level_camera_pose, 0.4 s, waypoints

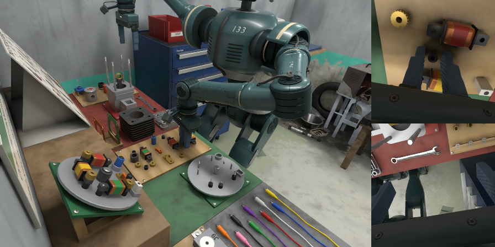R -227 265 1013, 0 100 0, -62 0 79, 110. L 24 507 662, 0 100 0, -50 0 87, 22. Base. Camera 525, 3 54 84, 100 -5 0
R443566503500600500438500579110 L506627415500600500450500587022 B500500500

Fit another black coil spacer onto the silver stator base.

L506628415
